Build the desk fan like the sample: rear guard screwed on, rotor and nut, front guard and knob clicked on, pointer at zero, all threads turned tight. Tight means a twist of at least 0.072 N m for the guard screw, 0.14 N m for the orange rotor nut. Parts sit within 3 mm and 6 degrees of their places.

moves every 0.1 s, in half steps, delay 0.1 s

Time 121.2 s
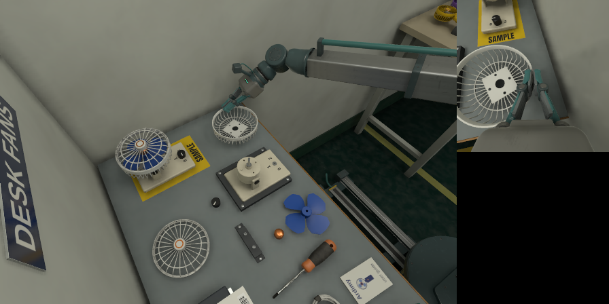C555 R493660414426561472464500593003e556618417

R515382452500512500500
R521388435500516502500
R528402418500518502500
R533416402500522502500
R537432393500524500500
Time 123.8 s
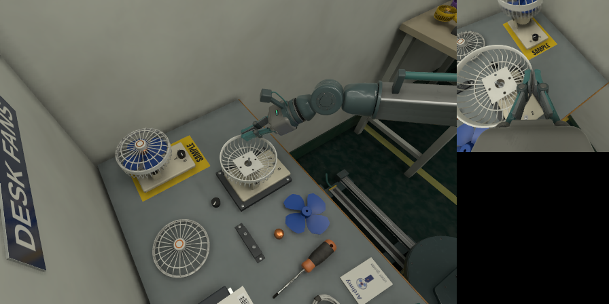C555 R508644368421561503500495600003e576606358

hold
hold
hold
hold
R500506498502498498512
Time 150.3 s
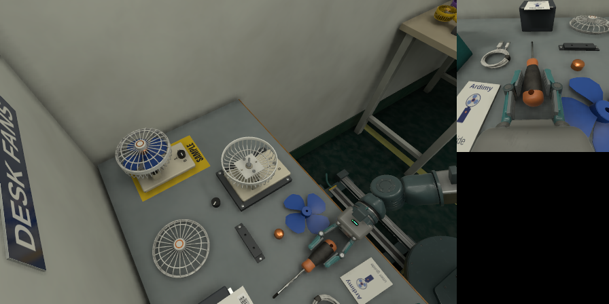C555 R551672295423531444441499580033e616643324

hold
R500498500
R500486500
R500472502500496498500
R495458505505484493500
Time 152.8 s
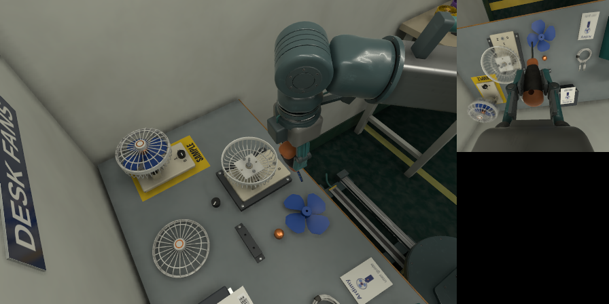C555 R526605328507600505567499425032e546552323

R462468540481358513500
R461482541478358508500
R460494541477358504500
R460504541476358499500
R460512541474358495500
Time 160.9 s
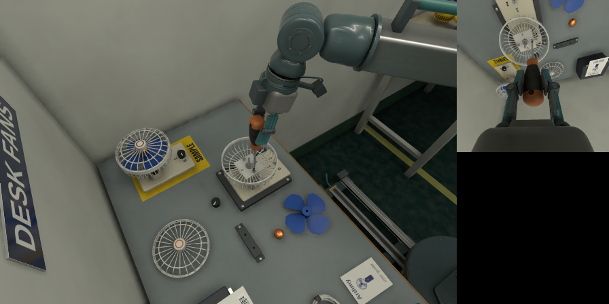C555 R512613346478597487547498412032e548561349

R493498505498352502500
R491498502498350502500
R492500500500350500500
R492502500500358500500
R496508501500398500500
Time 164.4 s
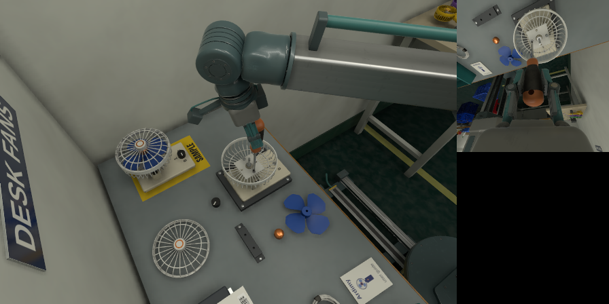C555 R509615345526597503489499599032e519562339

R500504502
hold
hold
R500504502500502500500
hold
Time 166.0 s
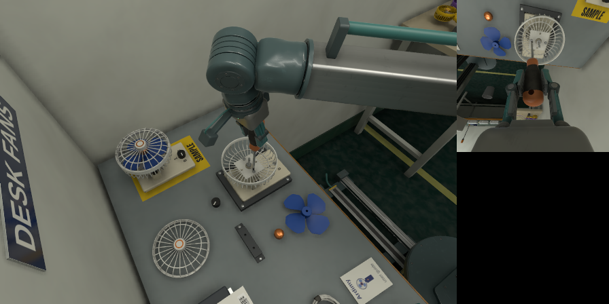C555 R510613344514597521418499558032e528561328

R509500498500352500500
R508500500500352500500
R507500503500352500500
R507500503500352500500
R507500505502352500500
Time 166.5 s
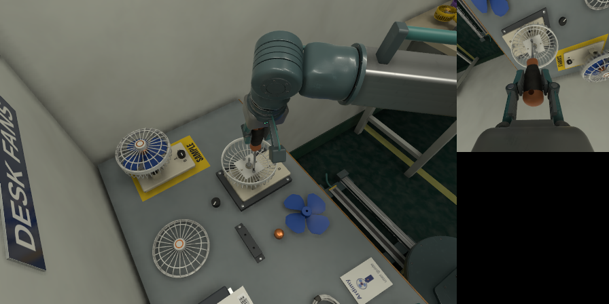C555 R512613344489597523408499460032e544561329

R505500507502352502500
R504500509500352502500
R502498509500352502500
R500498508500352502500
R498500508500352502500
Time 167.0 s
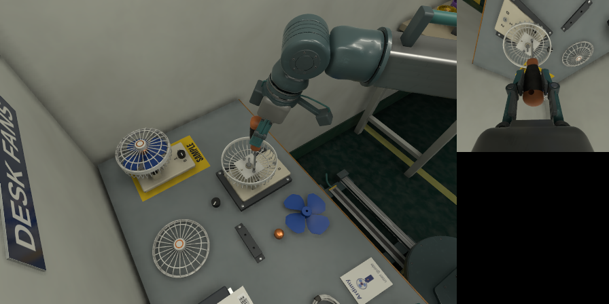C555 R513613345474597499497498400032e551561341

R498500508500352500500
R497500507500352500500
R495500507500352500500
R493500505500352502500
R491500502498350502500
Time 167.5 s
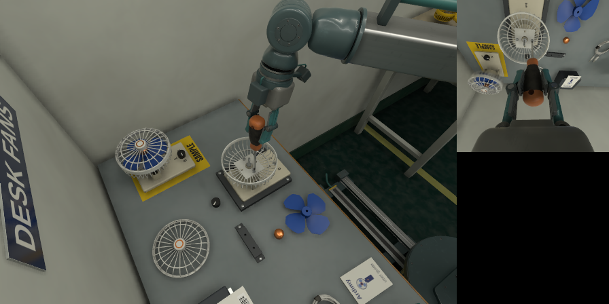C555 R512613346485597479578498438032e543561353

R492500500498350500500
R492500500498358500500
R494508501500398500500
R498514500
R502514500500494500500
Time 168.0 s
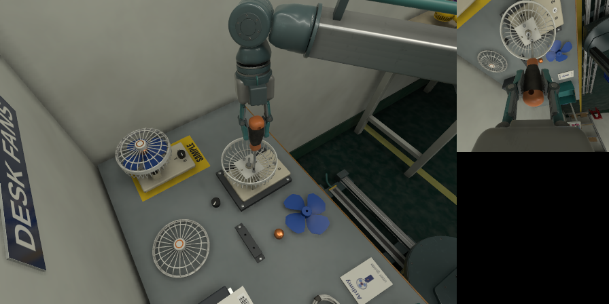C555 R510614347508597475597498523032e530562355

R504510501500528500500
R504510501500560500500
R504506501502584500500
R506506499502608498500
R506504499502628498500
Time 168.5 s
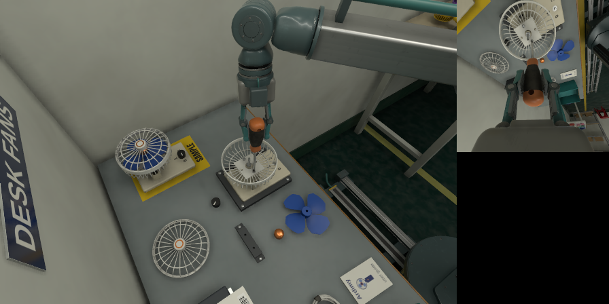C555 R511615347500596474600499495032e536562355

R506504499500642498500
R507506497500648500500
R505506495500650500500
R505506493500650500500
R502506492500650498500
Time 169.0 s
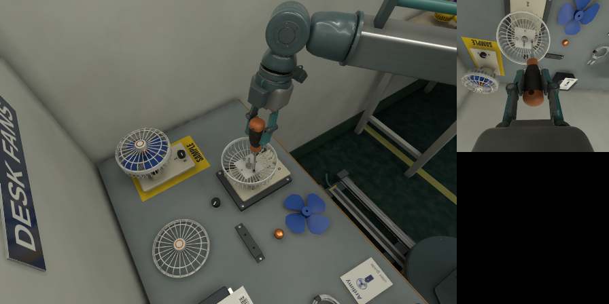C555 R512615346477597488544499410032e550563347

R501506494500650500500
R499506494500650500500
R497506493500650500500
R495506493500650500500
R495506495500652500500
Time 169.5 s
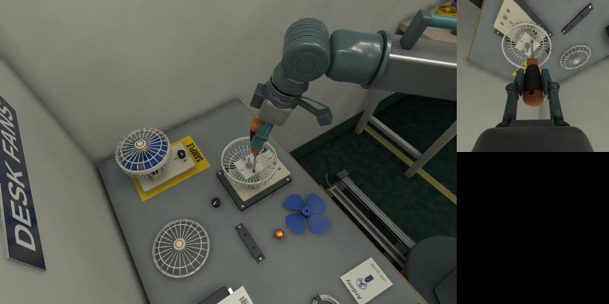C555 R512615344478597513446499416032e549563333

R493506497500652500500
R493506497500652500500
R492506498500650500500
R492506500502650500500
R492506500502650500500
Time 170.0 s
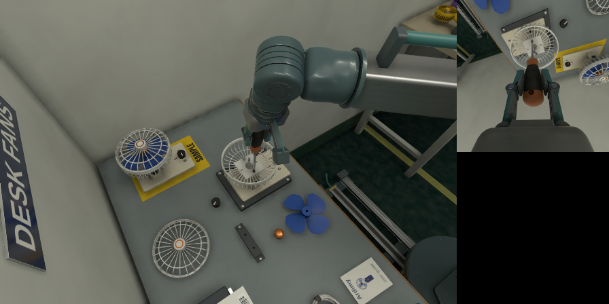C555 R511615343500597526400499504032e535562326

R491506502502650500500
R493506505502650500500
R493506507502650500500
R495506507502652500500
R497504507502644500500
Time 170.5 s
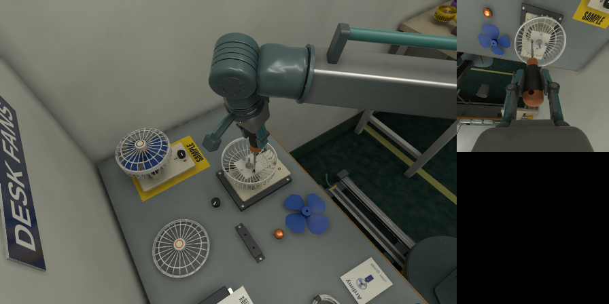C555 R510615344521597515443499582032e521562333

R497504507502606500500
hold
R500504502502526500500
hold
hold
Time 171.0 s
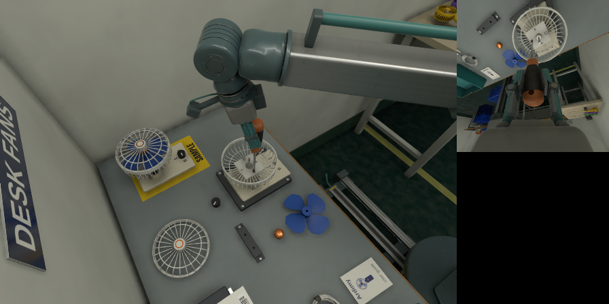C555 R509615345527596502495499600032e519562340

hold
hold
R500496502502498500500
R500486500502486500500
R500486498500448502500
R501488496500406502500
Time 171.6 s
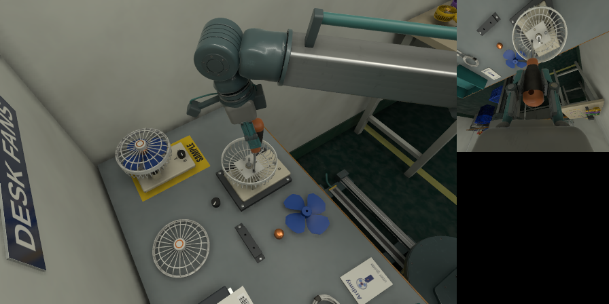C555 R509614345526596503492499600032e519561339

R503494493500374500500
R503498493500360500500
R507498493500354500500
R509498496500354500500
R509500498500352500500
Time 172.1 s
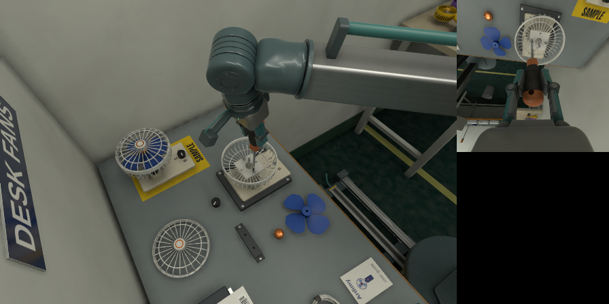C555 R510613344512597523413499549032e528561328

R507500497500352500500
R508500500500352500500
R508500502500352500500
R507500503500352500500
R507500505500352500500
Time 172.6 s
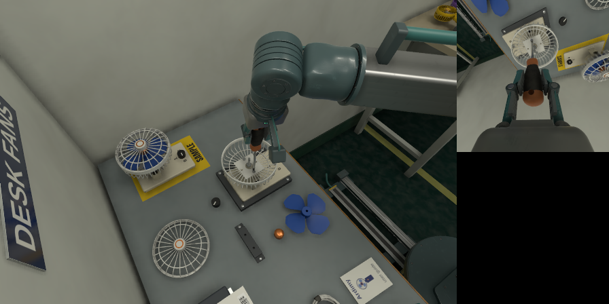C555 R512613344489597523408499460032e544561329

R505500507500352502500
R504500509500352502500
R502498509500352502500
R500498508500352502500
R498498508500352502500
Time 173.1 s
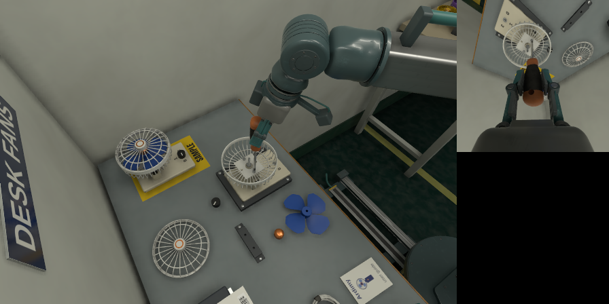C555 R513613345475597502487498401032e551561341

R498500508500352502500
R497500507500352502500
R495500507500352502500
R493500505500350500500
R491500502500350500500
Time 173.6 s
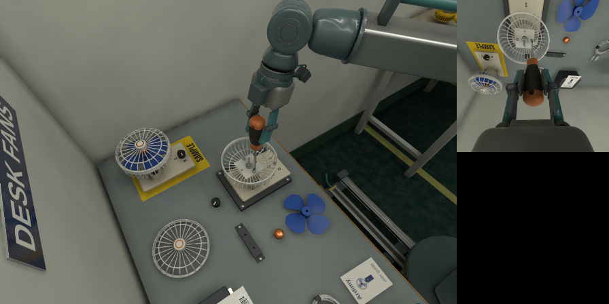C555 R512613347487597478584499446032e543561353

R492500500500352500500
R492500500498360500500
R496508501498398500500
R498514500
R500514500500492500500
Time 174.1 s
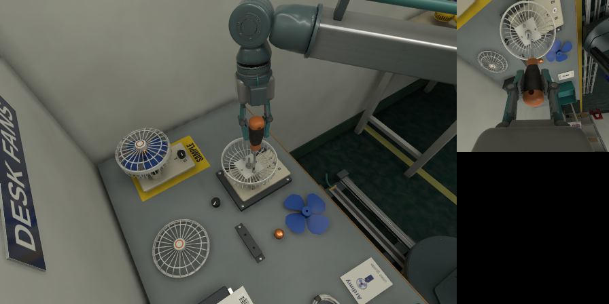C555 R510614347508597475597498523032e530562355

R502508500500528500500
R504506503502560500500
R504508501502584500500
R506506501502608500500
R506506499502628498500
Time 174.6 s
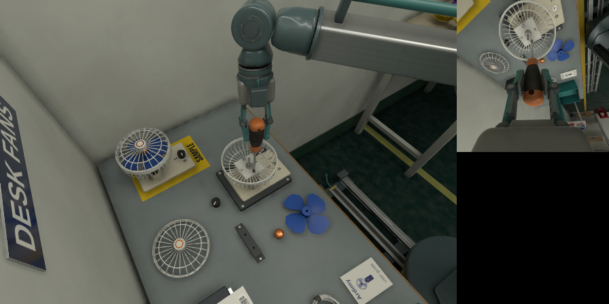C555 R511615346498597474599499487032e536563355

R506506499500642498500
R507506497500648498500
R505506495500650500500
R505506493500650498500
R503506493500650498500
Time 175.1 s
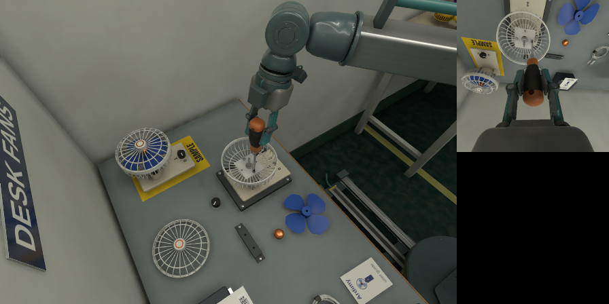C555 R512615346478597485553499415032e549563347

R502506492500650500500
R499506494500650500500
R497506493500650500500
R495506495500650500500
R493506495500650500500
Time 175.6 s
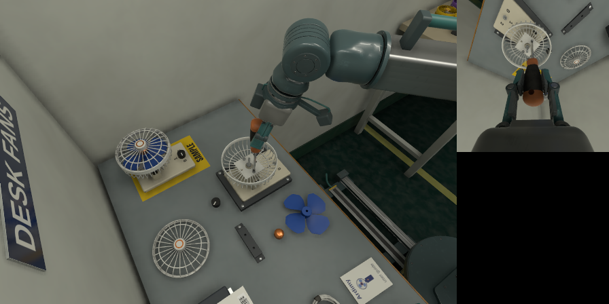C555 R512615344477597511454499411032e549563333

R493506497500650500500
R493506497500652500500
R492506498500652500500
R492506498502652500500
R492506500502650500500
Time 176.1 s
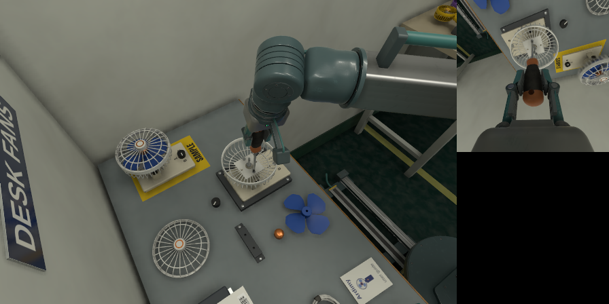C555 R511615343498597525400499494032e535563326

R491506502502650500500
R493506505502650500500
R493506507502650500500
R495506507502650500500
R497506507502644500500
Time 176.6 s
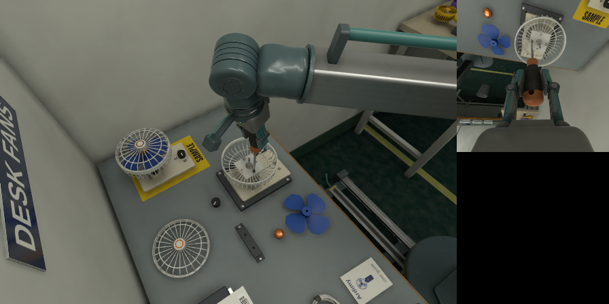C555 R510615344523597513452499588032e521563333

R497506507502606500500
hold
hold
hold
hold
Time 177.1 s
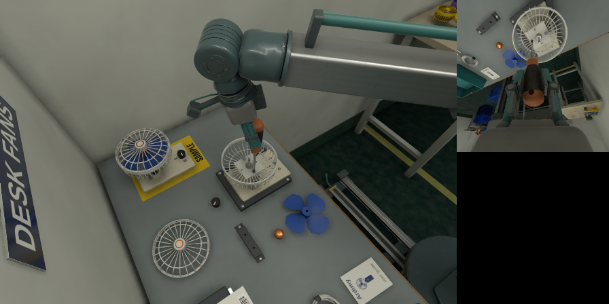C555 R509615345527596502495499600032e519563340

hold
R500496502500498500500
R500488500502488500500
R500486498502448502500
R503486496502406502500
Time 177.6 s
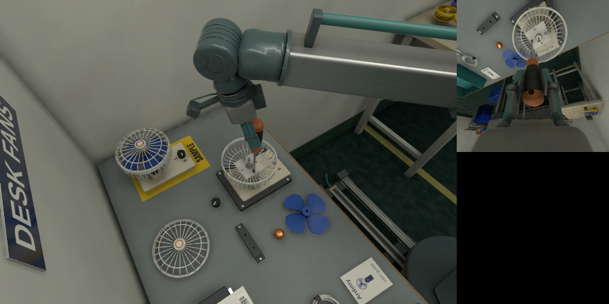C555 R509614345526596504487499599032e519562339

R503492493500374500500
R503498493500360500500
R505500493500356500500
R509500496500354500500
R509500496500352500500
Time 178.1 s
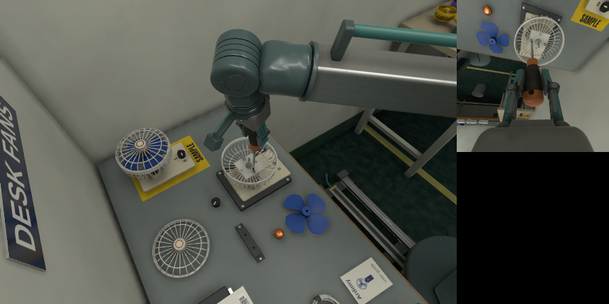C555 R510613344511597523413498549032e528561328

R509500498500352498500
R508500502500352498500
R507498503500352500500
R507500503500352500500
R507500503500352500500
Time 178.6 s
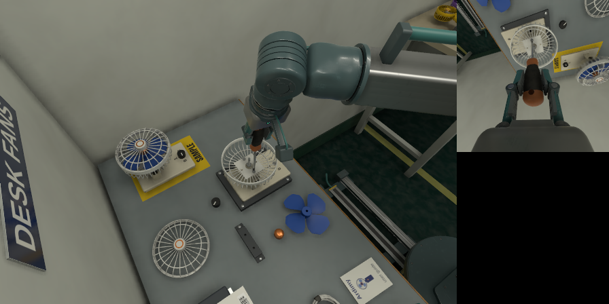C555 R512614344484597520419499442032e544561329

R505500505500352500500
R504500509500352502500
R502498509500352502500
R500498508500352502500
R498498508500352502500
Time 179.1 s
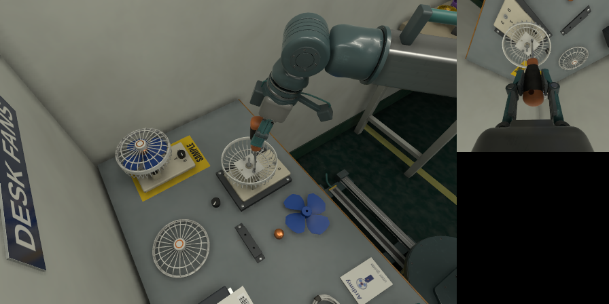C555 R513614345475597499497499400032e551561341

R497500507500352502500
R497500507500350500500
R495500507500350500500
R493500505500350500500
R493500503498352500500
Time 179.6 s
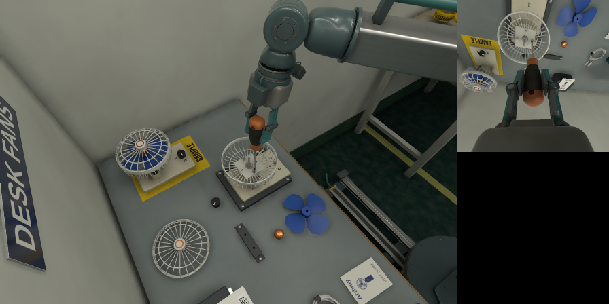C555 R512614346488597478584499446032e543561353

R491500502498352500500
R492500500498360502500
R494508501498398502500
R498514500
R502514500500492500500
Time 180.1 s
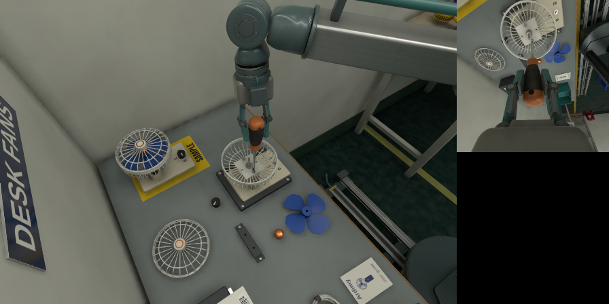C555 R510615347508596475597499526032e530562355

R502508500500528500500
R504506501502560500500
R504508501502584498500
R506506501502608498500
R506506499502628500500
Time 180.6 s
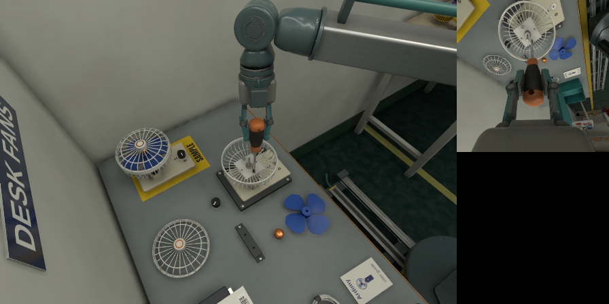C555 R511615346498597474599499487032e536563355

R506506499500642500500
R507506497500648498500
R505506495500650498500
R503506494500650498500
R503506493500650500500
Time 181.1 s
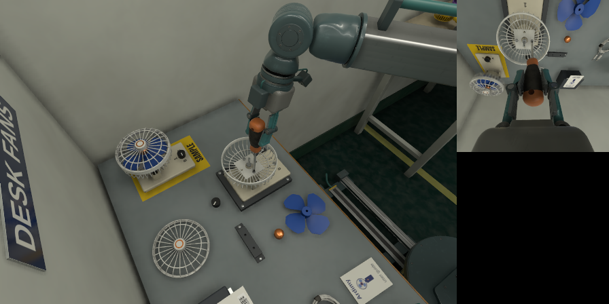C555 R512615346477597488544499410032e549563347

R502506492500650500500
R499506494500650500500
R497506493500650500500
R495506493500650500500
R495506495500650500500
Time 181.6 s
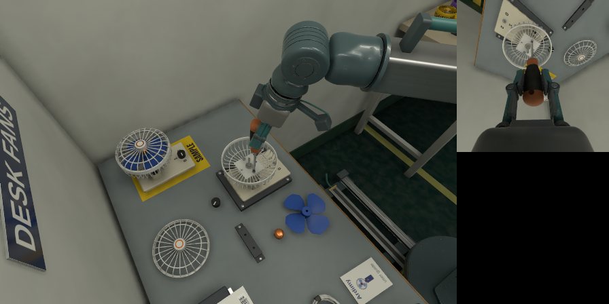C555 R512615344478597513445499416032e549563333

R493506497500650500500
R493506497500652500500
R492506498500652500500
R492506500500650500500
R492506500502650500500
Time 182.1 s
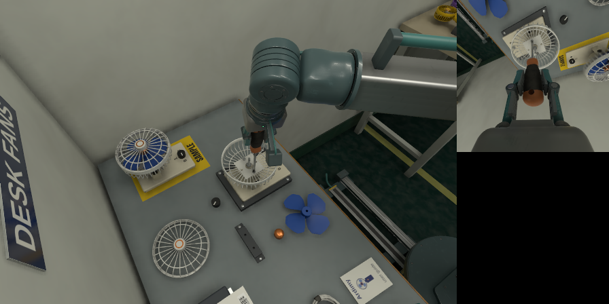C555 R511615343503597525401499514032e535563326

R491506502502650500500
R491506504502650500500
R493506507502650500500
R495506507502650500500
R497506507502644500500
